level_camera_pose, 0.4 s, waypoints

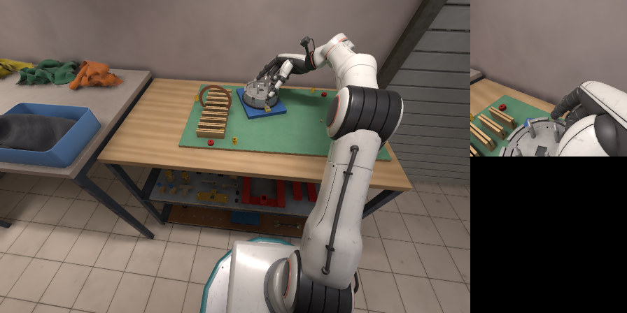R 131 451 761, -65 74 -15, -22 0 98, 89, tips 21 -10 176, 21 141 178, 9 62 105, -14 57 94, -30 55 85. Base. Head 5 52. Camera 1313, 0 78 62, 100 0 0
R533613440435574485478500598089t500500500i500500500m500500500r500500500l500500500 B500500500 E500500

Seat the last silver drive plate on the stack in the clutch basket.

R532612440435574485478500598072t500510500i500491500
